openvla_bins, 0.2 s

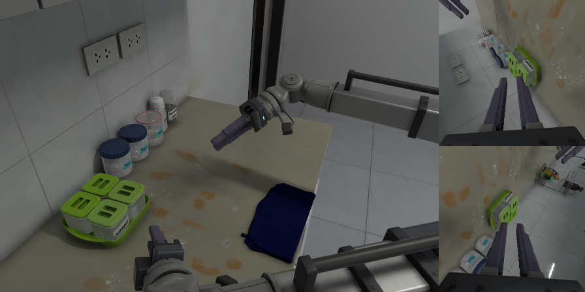R -4 -7 818, -80 59 -13, -22 -48 -85, 16. L -112 159 575, -31 -14 94, -12 99 11, 16. Camera 639, 1 -82 -57

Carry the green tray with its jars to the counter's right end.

128 141 137 128 128 128 50 128 141 137 128 128 128 52
